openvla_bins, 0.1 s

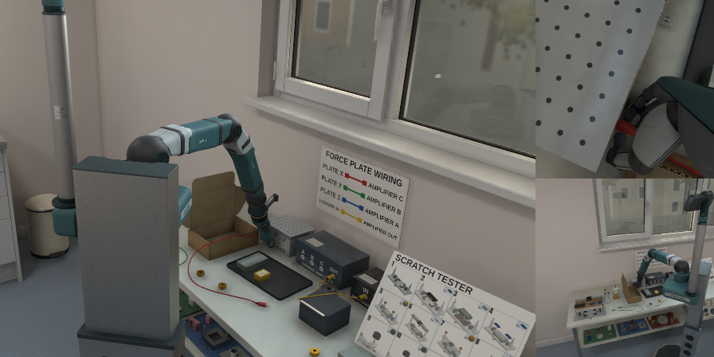R -10 235 2137, -10 32 94, 35 90 -27, 11, tips 17 28 106, 18 64 107, 6 44 68. Base. Camera 1012, 6 -93 -36

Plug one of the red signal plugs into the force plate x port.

128 128 128 128 128 128 26 128 128 128 128 128 128 128 128 129 128 128 128
